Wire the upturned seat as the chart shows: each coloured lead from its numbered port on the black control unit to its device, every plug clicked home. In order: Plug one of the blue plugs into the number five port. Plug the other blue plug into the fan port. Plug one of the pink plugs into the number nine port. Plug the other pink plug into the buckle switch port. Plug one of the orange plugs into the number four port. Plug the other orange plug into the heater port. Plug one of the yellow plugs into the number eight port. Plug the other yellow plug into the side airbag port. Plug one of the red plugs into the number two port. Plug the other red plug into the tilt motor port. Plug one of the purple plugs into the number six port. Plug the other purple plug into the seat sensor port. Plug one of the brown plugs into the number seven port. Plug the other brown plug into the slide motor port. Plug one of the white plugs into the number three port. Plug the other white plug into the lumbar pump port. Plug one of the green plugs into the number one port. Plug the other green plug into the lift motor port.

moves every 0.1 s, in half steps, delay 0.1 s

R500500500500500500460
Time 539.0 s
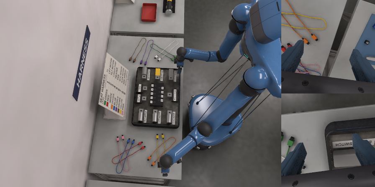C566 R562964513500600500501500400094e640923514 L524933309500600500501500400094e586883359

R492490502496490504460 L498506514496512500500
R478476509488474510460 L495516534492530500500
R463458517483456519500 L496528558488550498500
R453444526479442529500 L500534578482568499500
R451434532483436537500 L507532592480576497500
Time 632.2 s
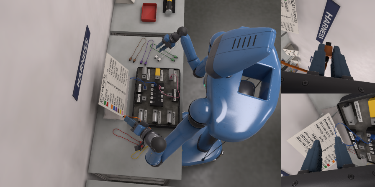C566 R518908522428568486568565467028e594918478 L472818356431529566454412490017e509881314

hold
hold
hold
hold
hold
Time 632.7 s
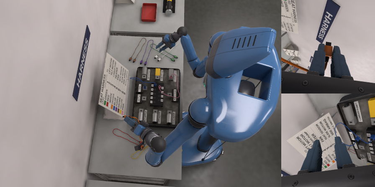C566 R518908522428568486568565467028e594918478 L472818356431529566454412490017e509881314

hold
hold
hold
hold
hold
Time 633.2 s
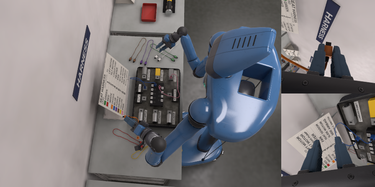C566 R518908522428568486568565467028e594918478 L472818356431529566454412490017e509881314

hold
hold
hold
hold
hold
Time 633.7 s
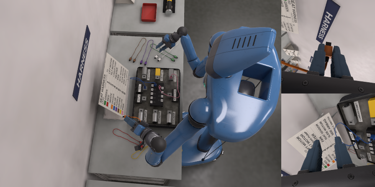C566 R518908522428568486568565467028e594918478 L472818356431529566454412490017e509881314

hold
hold
hold
hold
hold
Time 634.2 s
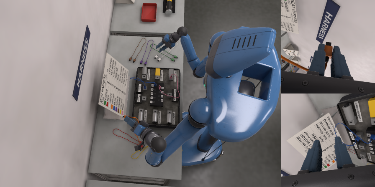C566 R518908522428568486568565467028e594918478 L472818356431529566454412490017e509881314

hold
hold
hold
hold
hold
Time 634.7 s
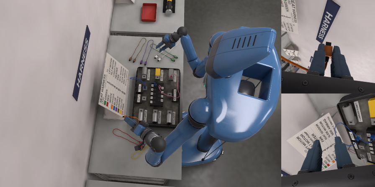C566 R518908522428568486568565467028e594918478 L472818356431529566454412490017e509881314

hold
hold
hold
hold
hold
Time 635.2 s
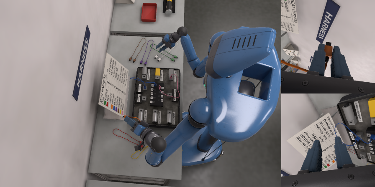C566 R518908522428568486568565467028e594918478 L472818356431529566454412490017e509881314

hold
hold
hold
hold
hold
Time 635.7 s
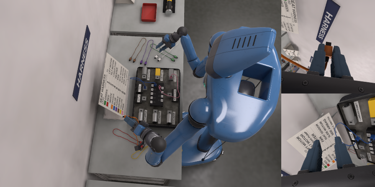C566 R518908522428568486568565467028e594918478 L472818356431529566454412490017e509881314

hold
hold
hold
hold
hold
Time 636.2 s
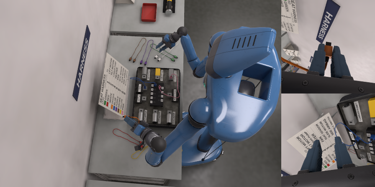C566 R518908522428568486568565467028e594918478 L472818356431529566454412490017e509881314

hold
hold
hold
hold
hold
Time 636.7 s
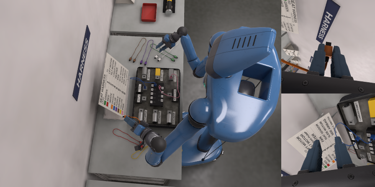C566 R518908522428568486568565467028e594918478 L472818356431529566454412490017e509881314

hold
hold
hold
hold
hold
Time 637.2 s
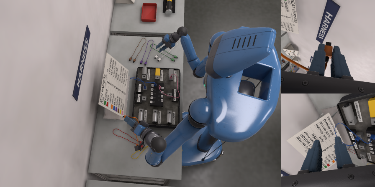C566 R518908522428568486568565467028e594918478 L472818356431529566454412490017e509881314

hold
hold
hold
hold
hold
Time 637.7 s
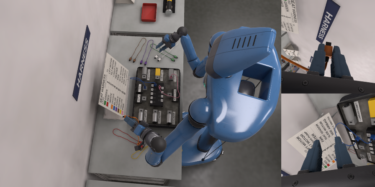C566 R518908522428568486568565467028e594918478 L472818356431529566454412490017e509881314

hold
hold
hold
hold
hold
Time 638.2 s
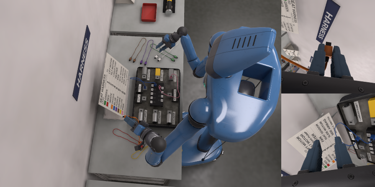C566 R518908522428568486568565467028e594918478 L472818356431529566454412490017e509881314

hold
hold
hold
hold
hold
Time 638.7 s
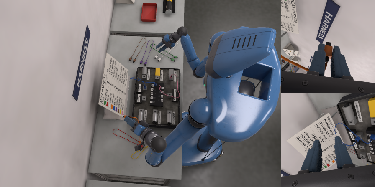C566 R518908522428568486568565467028e594918478 L472818356431529566454412490017e509881314

hold
hold
hold
hold
hold
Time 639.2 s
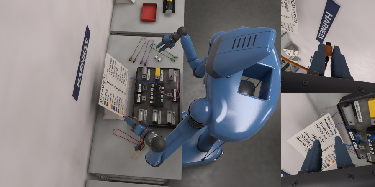C566 R518908522428568486568565467028e594918478 L472818356431529566454412490017e509881314

hold
hold
hold
hold
hold
